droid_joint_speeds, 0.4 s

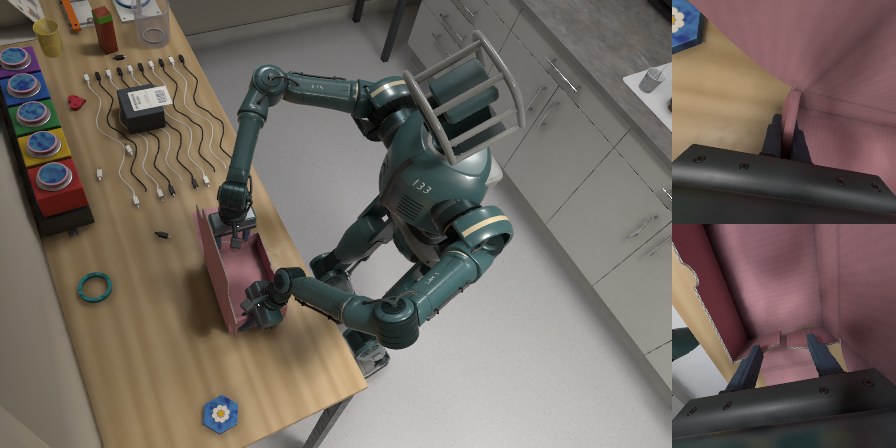R joints 98 26 -111 85 -80 74 -30, 506 -117 80, 0 -1 -100, 100 -5 0, 61. L joints 100 22 -126 95 -119 50 87, 555 96 33, 51 -3 -86, -6 -100 0, 9. Torso joints 417. Base. Camera 801 602 1415, -36 -42 -83, -89 43 17

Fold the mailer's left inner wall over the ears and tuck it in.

[0.01, 0.00, 0.01, -0.01, 0.01, 0.01, -0.01, 0.42, -0.06, 0.00, 0.04, -0.04, -0.02, 0.01, -0.03, 1.00, -0.007, 0.000, 0.000, 0.000]
